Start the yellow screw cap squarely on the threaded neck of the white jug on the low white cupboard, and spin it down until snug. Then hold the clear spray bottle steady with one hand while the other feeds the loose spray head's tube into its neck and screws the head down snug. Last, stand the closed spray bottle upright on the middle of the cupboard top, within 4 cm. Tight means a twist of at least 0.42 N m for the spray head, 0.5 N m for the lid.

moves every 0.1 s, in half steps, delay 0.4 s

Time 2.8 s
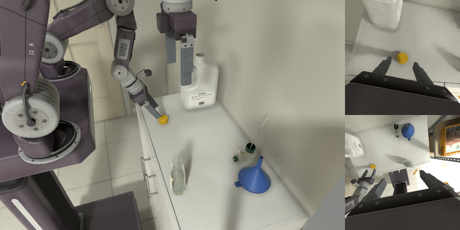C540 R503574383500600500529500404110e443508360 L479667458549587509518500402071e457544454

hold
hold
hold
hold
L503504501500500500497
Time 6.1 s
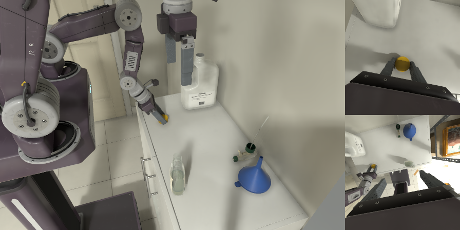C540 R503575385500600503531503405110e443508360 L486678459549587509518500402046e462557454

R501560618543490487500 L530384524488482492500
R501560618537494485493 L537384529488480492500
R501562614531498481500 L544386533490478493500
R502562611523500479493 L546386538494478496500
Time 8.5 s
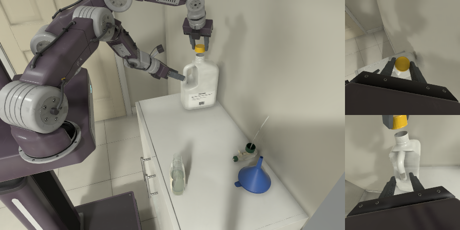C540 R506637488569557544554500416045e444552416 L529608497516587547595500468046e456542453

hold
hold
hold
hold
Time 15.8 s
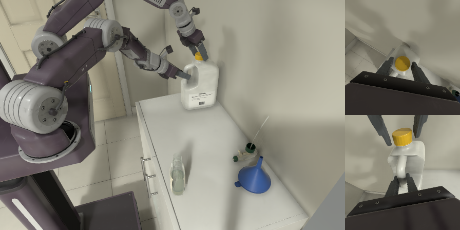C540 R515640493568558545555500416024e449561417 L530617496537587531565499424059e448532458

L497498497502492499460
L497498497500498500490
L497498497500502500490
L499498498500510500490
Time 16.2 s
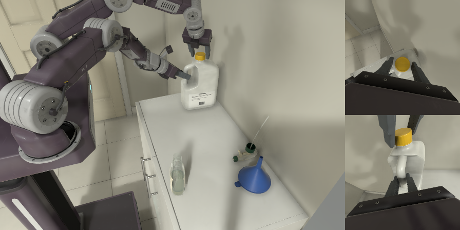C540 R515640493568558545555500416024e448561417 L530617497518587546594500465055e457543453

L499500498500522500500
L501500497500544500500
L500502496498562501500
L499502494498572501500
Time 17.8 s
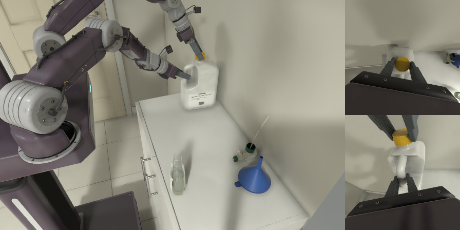C540 R515640493568558545556499417024e449561417 L531617495550587496492500400047e445534470

L497502497500506500500
hold
hold
hold
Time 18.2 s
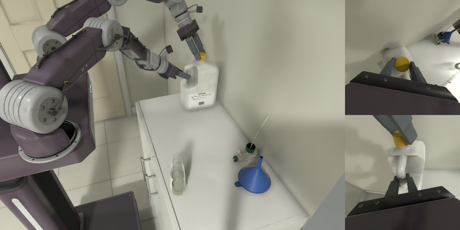C540 R515640493568558545555499417024e449560417 L531617495545587478456500410047e448543476

L499498498
hold
hold
hold
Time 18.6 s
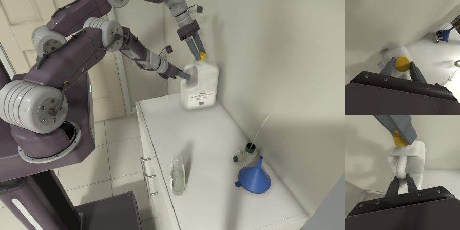C540 R515640493568558545555499417024e449560417 L531617495544587476452500412047e448544477

hold
hold
hold
hold
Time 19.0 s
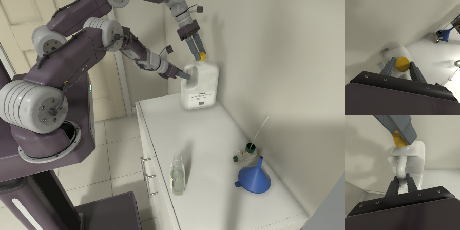C540 R515640493568558545555500417024e449560417 L531617495544587476452500412047e448545477

hold
L498498496500500500513
hold
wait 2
L498498496500492500500
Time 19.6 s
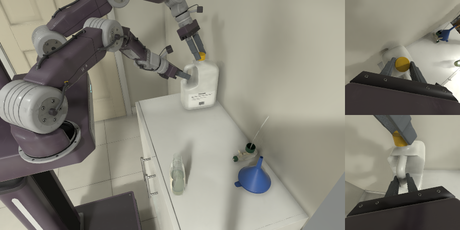C540 R515640493568558545555500417024e449560417 L531617495544587476452500412047e448545477

L499498498500476500500
L497498499500454500500
L498498501503430501500
L496498502503418501500
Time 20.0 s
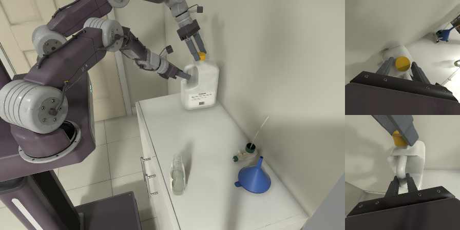C540 R515640493568558545555500416024e449560417 L531617495544587476452500412060e448545477

L496498500500418500500
L497496499500424500500
L499496498500432500500
L500498500501432502500
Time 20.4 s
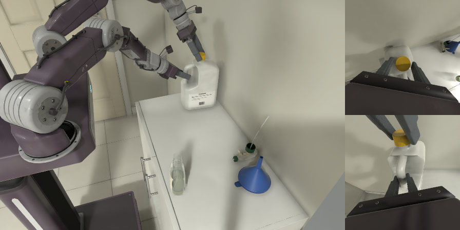C540 R515640493568558545555500416024e449561417 L531618495548587487475499403060e445536471

L498498501501428502500
L499498503502420499500
L497496503502414499500
L495496502503422501500
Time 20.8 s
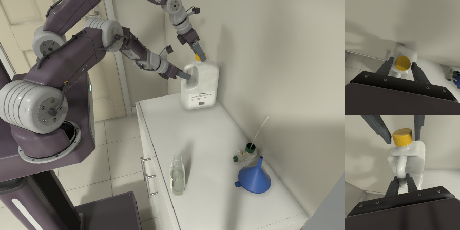C540 R515640493568558545555500416024e449561417 L530617496547587515532499405060e445530462

L494496501503440501500
L495498498502462499460
L497500497502484499460
L497500497502496499460
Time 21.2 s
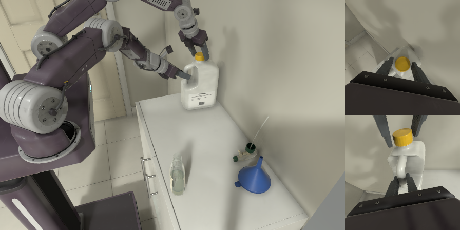C540 R515640493568558545555500416024e449561417 L530618496533587537576499435060e452536455

L497500497500500500490
L497500497500506500490
L499500498501516502490
L499502498501532502500
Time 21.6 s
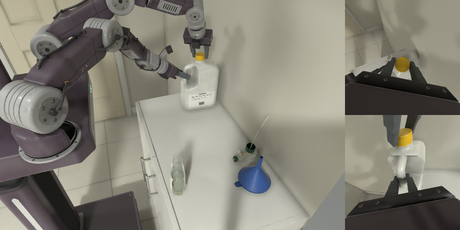C540 R515640493569557545555500416024e448561417 L530617497516587547595500468047e457544453

L500504496498552501500
L499504494498568501500
L497506493498574501500
L497504493500568500500
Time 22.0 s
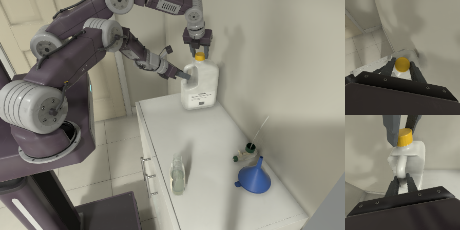C540 R515640493569557545555500416024e448561417 L530617497518587546593500464047e456543453

L496504495501556502500
L497504497501548502500
L497504497501542502500
L495504498501536502500
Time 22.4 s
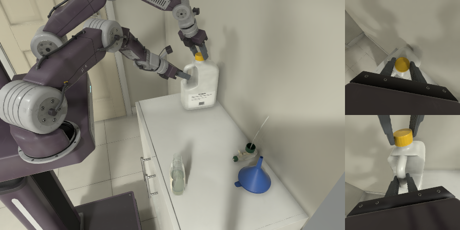C540 R515640493569557545555500416024e448561417 L531617496537587533568499426047e449533457

L495504498501536502500
L495504498501538502500
L497504497501538502500
L497504497503534501500
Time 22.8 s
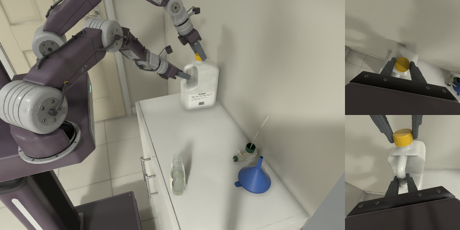C540 R515640493569557545555499416024e448561417 L531617495547587518537500407047e446530462

R499498498500500500500 L499498498500498500500
hold
hold
hold
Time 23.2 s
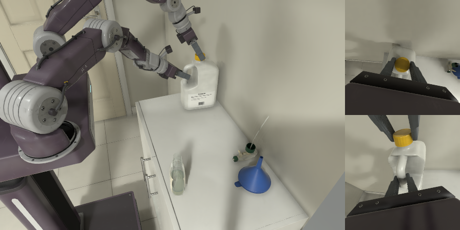C540 R515640493569557544555499416024e448561417 L531617495550587506514499401047e445531466

hold
L498498495500504500500
L498498495500510500500
L498498495499516498500
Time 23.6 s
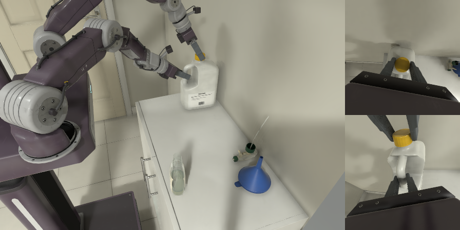C540 R515640493568558545555499417024e448561417 L531617496549587506513500401047e445531466

L498498496500520500500
L501498497500516500500
hold
hold
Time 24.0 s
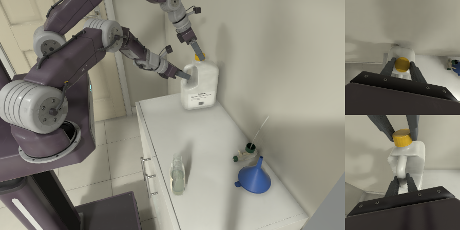C540 R515640493569558544554499416024e448561417 L531617495550587505511500401047e445531466

R498498496500500500500 L498498496500500500500
hold
L499498498
hold
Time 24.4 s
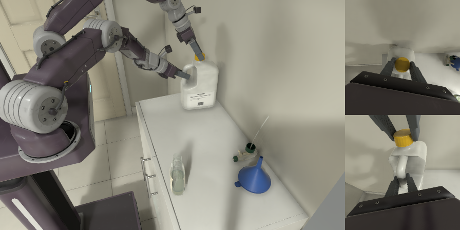C540 R514640493569558544554499416024e448561417 L531617495550587501504499400047e445532467

R498498496500500500522 L499498498500500500519
hold
hold
hold
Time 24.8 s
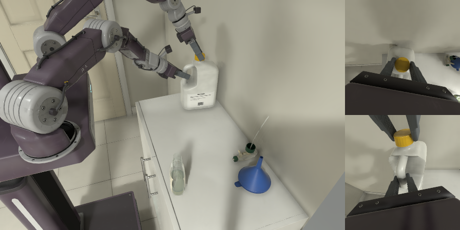C540 R514640493569557544554499416024e448561417 L531617495550587501504499400047e445532467

hold
R494496492
R485492482500498500500
R476484467
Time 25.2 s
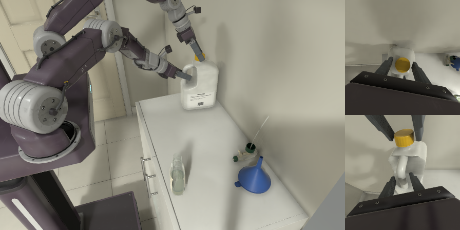C540 R514640493569557544554499416046e448561417 L531617495550587501504499400063e445532467

R471476451497500499500
R479468430495500498500 L491490495502506499500
R492462409492498497503 L484480494502508499500
R510460390491500500500 L471472485500510500500
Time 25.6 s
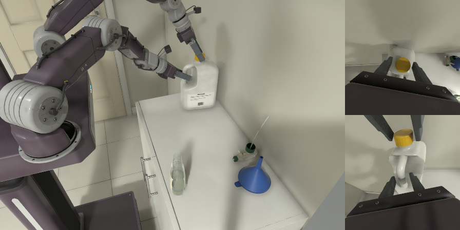C540 R513640492569558544554499416046e447559417 L531617495550587501504499400066e445532467

R525462381491500500500 L457466469498514501500
R536466376492502501500 L448470443496526500500
R541472374494506501500 L443480418496538500503
R546478374496508502500 L447496397493546499500
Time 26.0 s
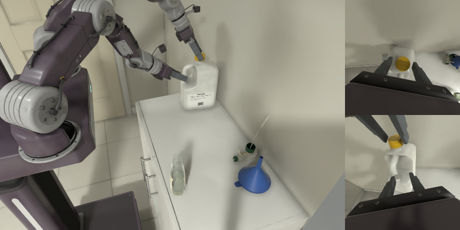C540 R509634479569558543556496417046e446545412 L529615495550587500501500400066e443531467

R549484377497510503500 L453512383490552498500
R552492378500512504503 L460526378488554499500
R557498378502514505500 L464534378488552497500
R560504381502514505500 L467542379487550495500
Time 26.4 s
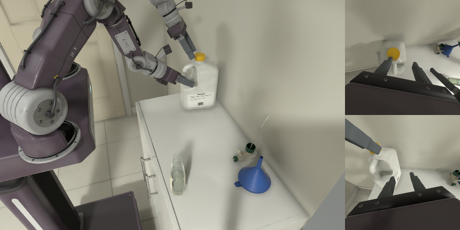C540 R516627454569560540555492417049e451531399 L520610484549586490483498401069e436522464

R560508385504516505503 L470546382486548493503
R562514389506518504500 L471548383484546494500
R565518391506516504500 L475552386486542493500
R568524392507516501500 L477556387486540493500
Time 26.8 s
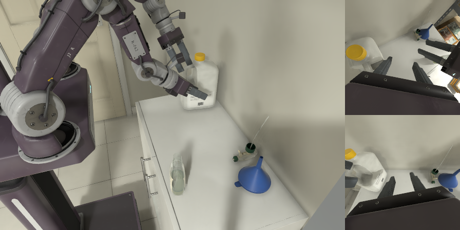C540 R526625429569563536549494413050e458525386 L511615460543584467449492414069e435520461

R568528394507516501500 L480558388488540492500
R571532400509514500500 L481560390487540491500
R573536403508512499503 L482562392489538490503
R565538411506510499500 L483564396490536487500
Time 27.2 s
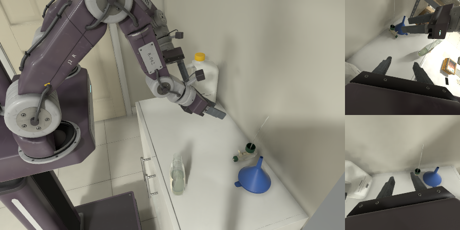C540 R540628406571564531540500408053e468526374 L505625436532578447424488436072e442525458

R558534423505508498500 L484564397489534485504
R541524444503506497500 L484560406491530484500
R526516464503504497500 L486554421493526485500
R510506484 L487540442494518487500
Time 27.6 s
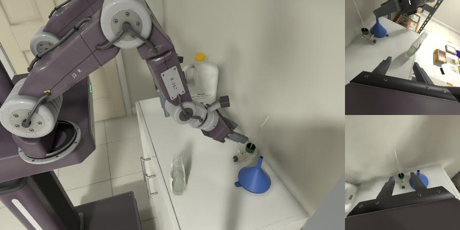C540 R555635384573562528531506405053e479534361 L502638413519572433408489461072e453537452

R502500495 L490526463494512492500
L494514481
L497504493499502498500
hold
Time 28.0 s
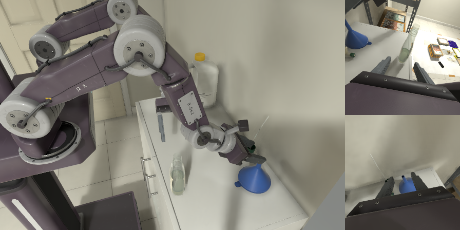C540 R565641371575561527527509404056e485543353 L499651393510566426401497484076e461550443

hold
hold
hold
R497496503 L497498503
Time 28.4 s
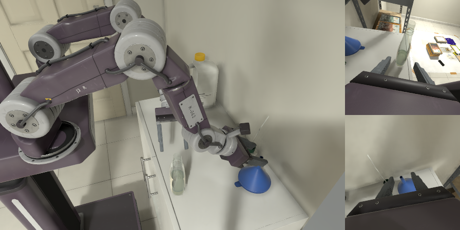C540 R565642370575560527527509404056e485543352 L498655388508564423401500489076e462555441

R496496506 L498500505
hold
hold
R498498501
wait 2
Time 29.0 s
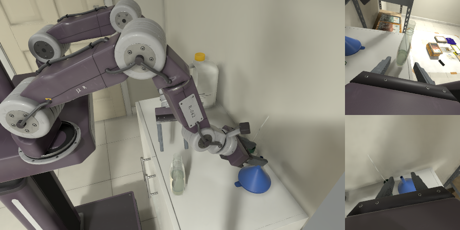C540 R565641371575560527527509404056e485543353 L498655388508564424401500489076e462555441

L497500497
L499502492
L501508482
L503512472500502500500
L502518462
L502522455499504498500
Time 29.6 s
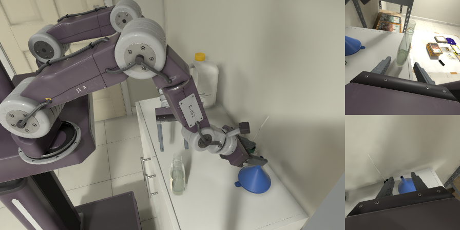C540 R565642371575560527527509404056e485543353 L498655388508564424401500489076e462555441

L503522453
L505522452500502500500
L504520454500502500500
L502516462
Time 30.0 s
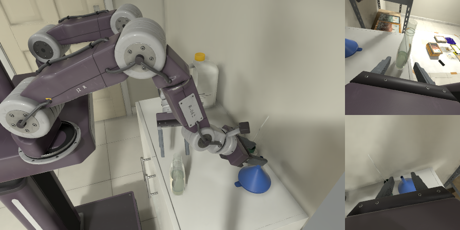C540 R565642371575560527527509404056e485543353 L499658382507564424400500491076e463558437

L501512473499502498500
L499508483
L498502490
hold
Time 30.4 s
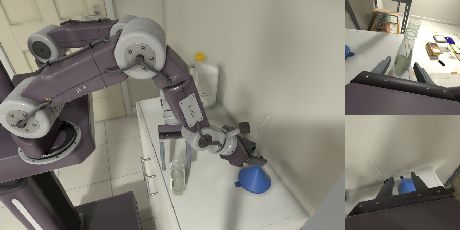C540 R565642371575560527527509404056e485543353 L500663372505564423400500493076e464565430

L498498501
L498498501500500500460
L498498501500500500460
L496498502500500500460
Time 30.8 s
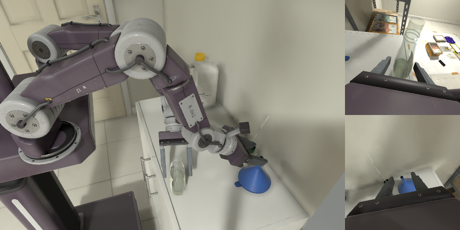C540 R565642371575560527527509404056e485543353 L501665368504564423400500494076e464568427

L497498503502500499490
L497498503500500500490
L498498501500500500490
hold
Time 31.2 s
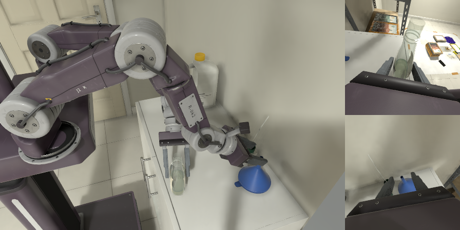C540 R565642371575560527527509404056e485543353 L501665367505564423400500494058e463568427

hold
hold
hold
L499494503
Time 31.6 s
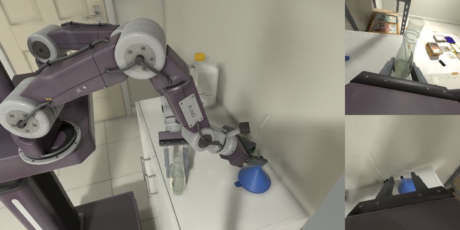C540 R565642371575560527527509404056e485543353 L501665367505564423400500494050e463568427

L498490505
L503486516500494500500
R497498503 L508484532500490500500
R494504511 L515484552499484498500
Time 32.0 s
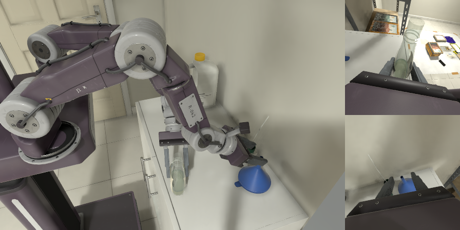C540 R565642371575560527527509404056e485543353 L501665367505564423400500494050e463568427

R492514521502500499500 L521488570500480500500
R487526539504500498500 L525494583500476500500
R484538551 L528498591500472500500
R479550565503502497500 L529498592500472500500
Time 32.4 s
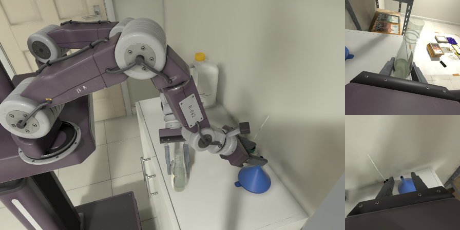C540 R565642371575560527527509404056e485543353 L502663369507564424400500491050e463565429

R478556572502502495500 L527498593500472500500
R475552566499500494500 L527498593500472500500
R477544556499500494500 L527498593500470500500
R482532539499500494500 L525500590500472500500
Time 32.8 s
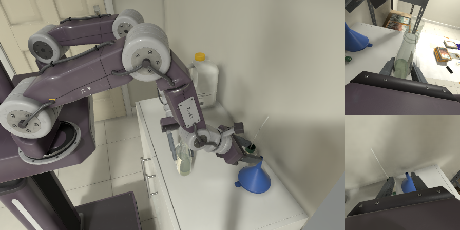C540 R563647378575560528527511404056e487548358 L508662387521564426404500473050e464561439

R489520525 L525502583500474500500
R492508512499498498500 L520504568500478500500
L514508551500484500500
L507510530502490499500
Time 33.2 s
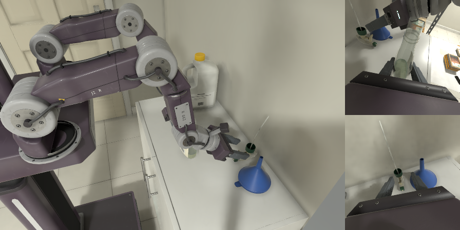C540 R559659392578556527526510404056e489559369 L514662407536564432412500453050e463560450

L501510513
L499508503
L498506501
L497502499
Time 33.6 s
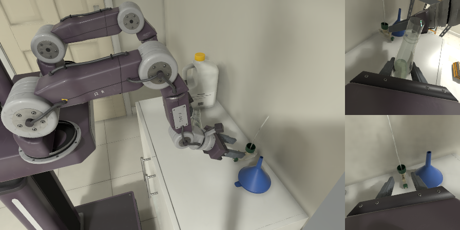C540 R558662395579555527527509404056e489562372 L519663422546564438420500440050e462561458

hold
hold
hold
hold
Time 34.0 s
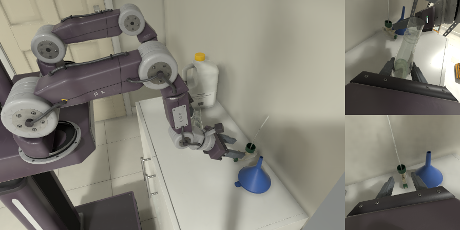C540 R558661395579555528527509404056e489562372 L519665424547564439421500439050e462563459

R499498498
hold
hold
R500498500
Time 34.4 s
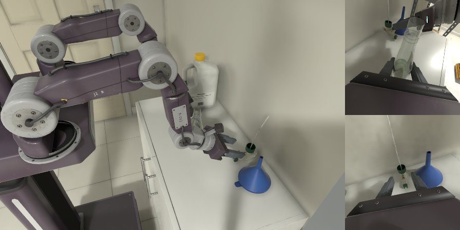C540 R558661395579555528527509404056e489562372 L519665424547564439421500439050e462563459

hold
hold
R503500501501500497500
R511504504502500495497
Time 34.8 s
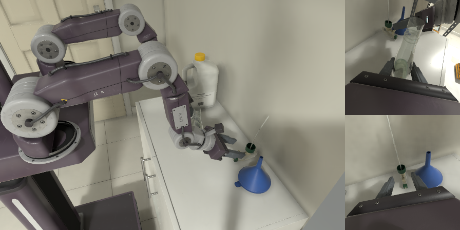C540 R558661395579555528527509404056e489562372 L519665424547564439421500439050e462563459

R523510507503500492500
R534512511503502488500
R542516514504502485497
R545518517506500484500
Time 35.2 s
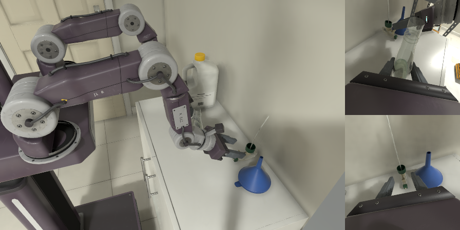C540 R558662395579555528527509404056e489563372 L519665424547564439421500439050e462563459

R541516517506500484500
R532514512506500484500
R522508510504500489500
R513504505501500493500
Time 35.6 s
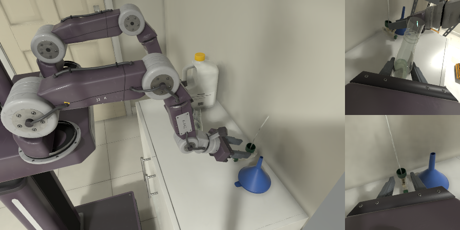C540 R566665397583547528527509404052e490572373 L519665424547564439421500439050e462563459

R506500504501500497497
hold
hold
R497498499499500498460
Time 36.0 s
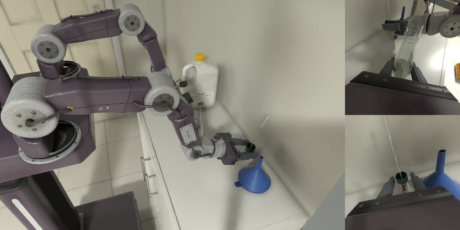C540 R573668400588538530528510405052e489583373 L519665424547564439421500439050e462563459

R497498499499500498460
R497500499500500500490
R498500501501500502490
R498500501500500500490
